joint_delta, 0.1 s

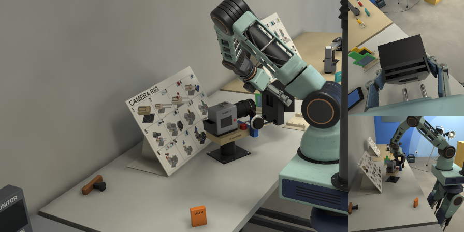R joints -5 45 -49 107 -20 35 -80, 355 -423 156, -30 -63 -72, -90 43 0, 97. Torso joints 416. Base. Camera -401 1293 870, 55 -75 -38, -83 -55 -10

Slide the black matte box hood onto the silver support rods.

R494498499501500504503489 B500500500
